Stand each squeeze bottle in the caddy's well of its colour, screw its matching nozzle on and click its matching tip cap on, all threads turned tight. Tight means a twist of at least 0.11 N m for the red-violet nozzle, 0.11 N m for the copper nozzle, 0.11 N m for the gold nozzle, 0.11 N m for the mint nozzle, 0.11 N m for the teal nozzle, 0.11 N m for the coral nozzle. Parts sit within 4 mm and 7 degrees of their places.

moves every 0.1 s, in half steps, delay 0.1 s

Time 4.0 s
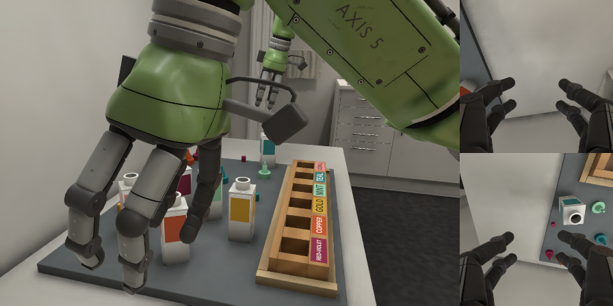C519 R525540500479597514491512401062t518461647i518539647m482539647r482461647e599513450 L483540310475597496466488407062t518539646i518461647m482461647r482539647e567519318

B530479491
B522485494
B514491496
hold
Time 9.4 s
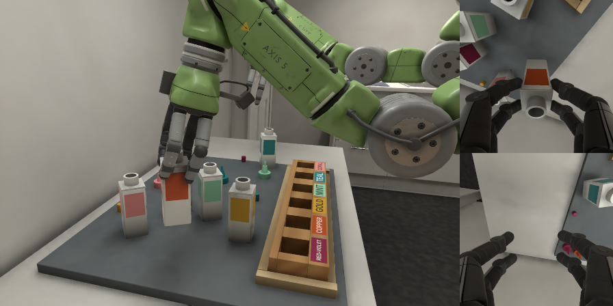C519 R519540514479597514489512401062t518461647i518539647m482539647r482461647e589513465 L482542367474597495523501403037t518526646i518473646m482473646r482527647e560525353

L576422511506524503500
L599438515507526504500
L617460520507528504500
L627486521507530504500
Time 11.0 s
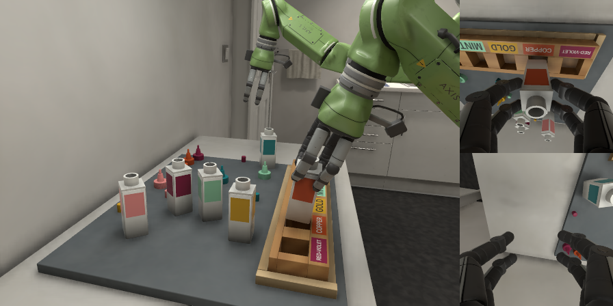C519 R519540514479597514489512401062t518461647i518539647m482539647r482461647e589512465 L535552377467592520474512404037t518526646i518473646m482473646r482527646e613537337

L500516500
L503512494500498500500
L508506488497498500500
L503506494492500497500
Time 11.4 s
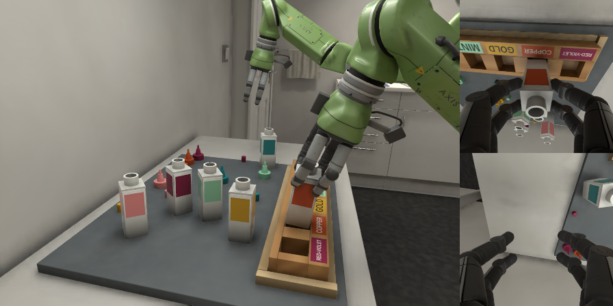C519 R519540514479597514489512401062t518461647i518539647m482539647r482461647e589512465 L535554377467593520474511404037t518526646i518473646m482473646r482527646e614538337

L495510510486500491500
L489518518481500488500
L489524518482500489500
L494526511489500494500
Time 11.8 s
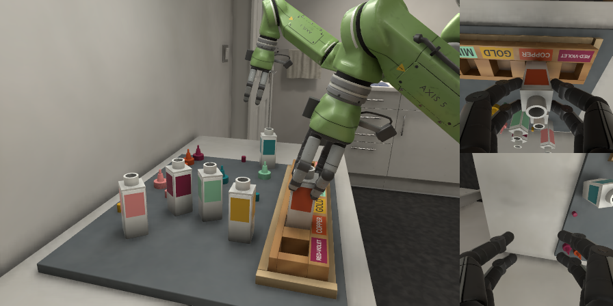C519 R519540514479597514489512401062t518461647i518539647m482539647r482461647e589512465 L534557379473596510475503403037t518526646i518473646m482474646r482527646e609535339

L498524504
L503518500
L503510497
L503504497
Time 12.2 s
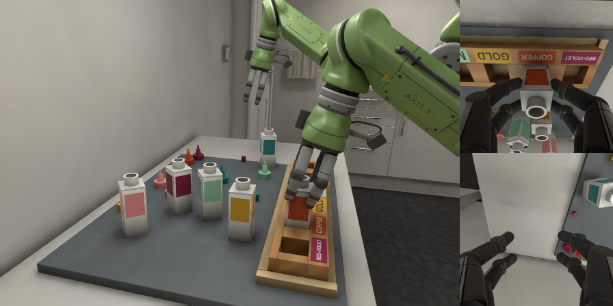C519 R519540513479597514489512401062t518461647i518539647m482539647r482461647e589512465 L533562380475597506475500403037t518526646i518473646m482474646r482527647e607536340

hold
hold
L501500499500502500500t500495499i500507499m500507499r500493499
Lt500501500i500501500m500501500r500499500
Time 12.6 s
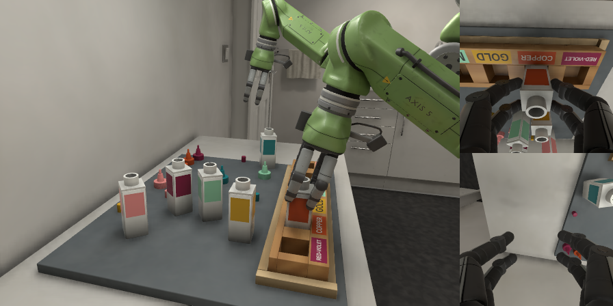C519 R519540514479597514489512401062t518461647i518539647m482539647r482461647e589512465 L533562380475597507475500403037t518526646i518473646m482474646r482527647e607537340

L503500497500504500500i500499500m500499500r500501500
Lt500502500i500498500m500499500r500502500
L501498499500504500500t500502500i500498500m500498500r500502500
L501496499t500503500i500497500m500497500r500503500
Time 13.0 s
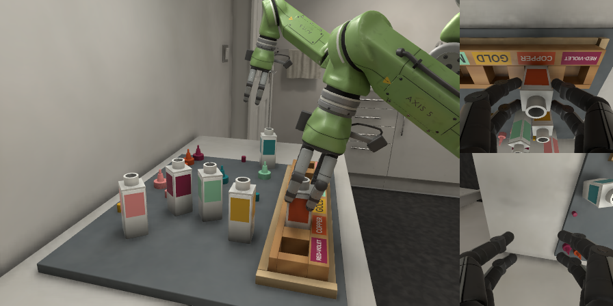C519 R519540514479597514489512401062t518461647i518539647m482539647r482461647e589512465 L533563380475597507472500404041t518529646i518471647m482472647r482529647e608537340

L501484499500502500500t500508500i500492500m500491500r500508500
L500468497t500512500i500488500m500488500r500512500
L494448497501500501500
L480438499501498504500
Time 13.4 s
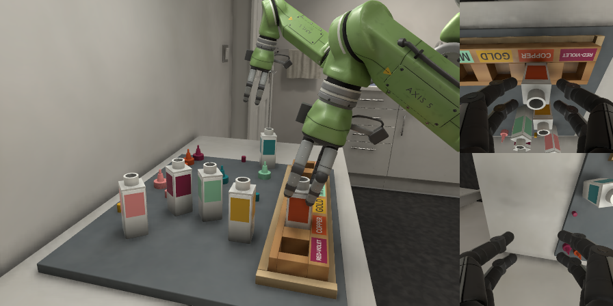C519 R519540514479597514489512401062t518461647i518539647m482539647r482461647e589512465 L533558380475597507471500404059t518538646i518463647m482463647r482537647e607535340

L445444505501496504500m500497500
L411462510501496507500
L401490511503496509500
L413516510
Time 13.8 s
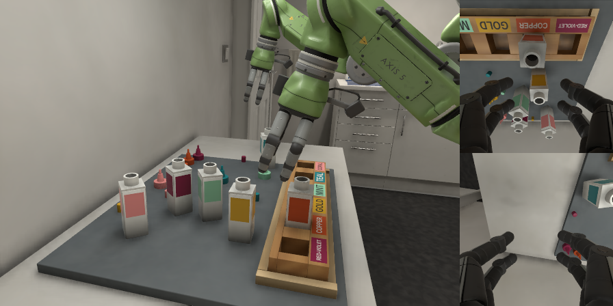C519 R519540513479597514489512401062t518461647i518539647m482539647r482461647e589512465 L519548381471596508473500404067t518542646i518459647m482459647r482541647e597530346

L446528504503498506500
L476526501
L496516498
L501506499
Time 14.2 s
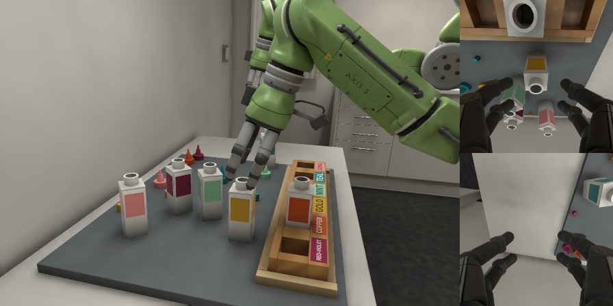C519 R519540514479597514489512401062t518461647i518539647m482539647r482461647e589512465 L509554383469595508474500403067t518542646i518459647m482459647r482541647e589533349

hold
hold
hold
hold
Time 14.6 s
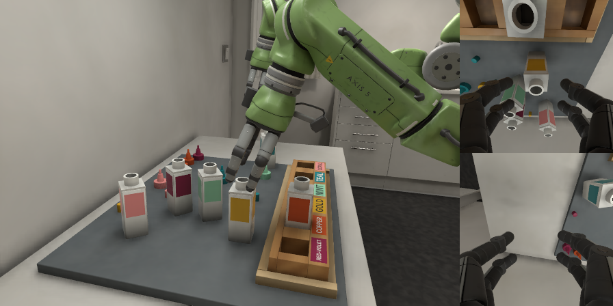C519 R519540514479597514489512401062t518461647i518539647m482539647r482461647e589512465 L509554383469595509474500403067t518542646i518459647m482459647r482541647e589533349

L501504499500498500500t500495500i500505500m500505500r500495500
L501510499
L500520500500496500500t500495500i500505500
L499526501t500495500i500505500m500505500r500495500
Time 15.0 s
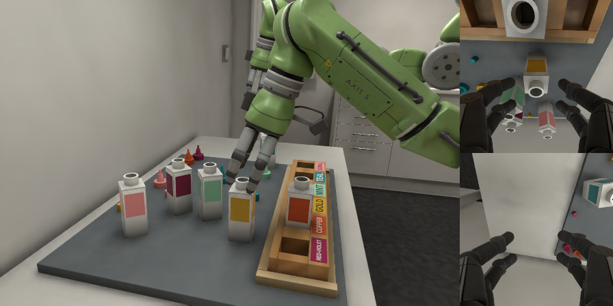C519 R519540513479597514489512401062t518461647i518539647m482539647r482461647e589512465 L509556383469595508475500403059t518537646i518462647m482462647r482538647e589534349

L499532501500498500500t500495500i500505500m500505500r500495500
L500532500t500495500i500505500m500505500r500495500
L499528499t500495500i500505500m500505500r500495500
L499520499t500495500i500505500m500506500r500494500
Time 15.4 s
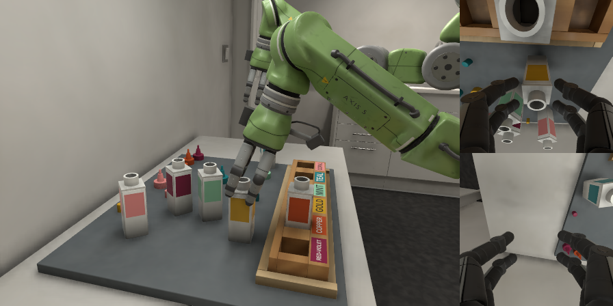C519 R519540514479597514489512401062t518461647i518539647m482539647r482461647e589512465 L508562383469595507477500403048t518532646i518467647m482467647r482533647e590537348

L500510497t500495500i500505500m500506500r500494500
Lt500495500i500505500m500506500r500494500
Lt500495500i500505500m500506500r500494500
Lt500498500i500504499m500505499r500496499
Lt500495498i500509497m500510497r500491497
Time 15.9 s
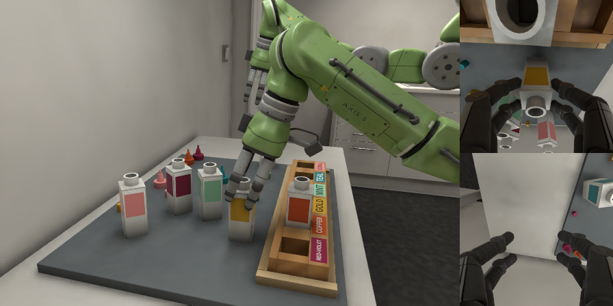C519 R519540514479597514489512401062t518461647i518539647m482539647r482461647e589512465 L508564383469595508477500403039t518527647i518472647m482472648r482527647e590538348

Lt500491497i500515495m500515495r500486495
L501498499i500514496r500485495
L501486499i500513497
L503466500m500513496r500486496
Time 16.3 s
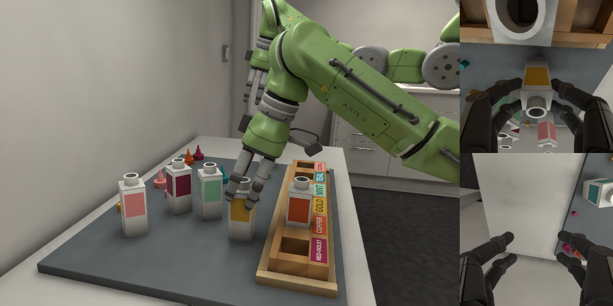C519 R519540514479597514489512401062t518461647i518539647m482539647r482461647e589512465 L508564383469595508477500403037t518526646i518473646m482474647r482527646e590538348

L507436502501500501500
L514410503
L534394510504500502500
Re499502501 L556392519507502504500e518444499
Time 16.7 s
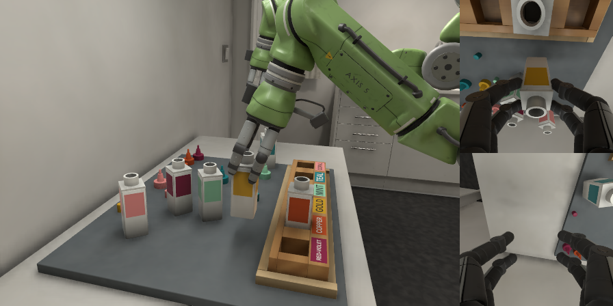C519 R519540514479597514489512401062t518461647i518539647m482539647r482461647e589512465 L510550384468594508477501403037t518526646i518473646m482474646r482527646e588533349

L578402528508502506500
L594418536510502505500
L596454536508504503500
L588488533508504503500e546508479
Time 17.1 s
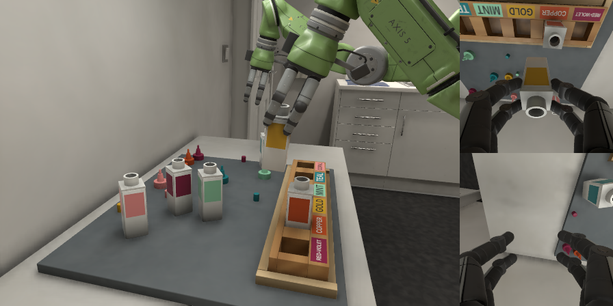C519 R519540513479597514489512401062t518461647i518539647m482539647r482461647e589513465 L526531391464592515475506403037t518526646i518473646m482474646r482527646e595524348

Re497500503 L568534526508502503500e548532469
L549570517508502503500
L528586509
L513584502504502502500
